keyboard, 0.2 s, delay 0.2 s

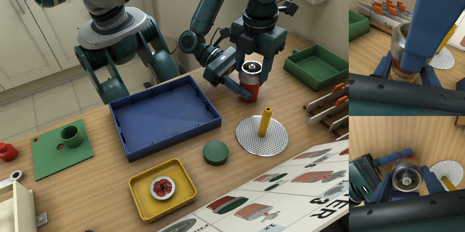R 151 407 489, 1 100 0, 68 -1 -74, 59. L 158 458 484, 70 30 -64, -68 0 -74, 50. Camera 496, -7 75 66, 100 10 0

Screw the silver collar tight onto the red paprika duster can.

R> z12 L> x12
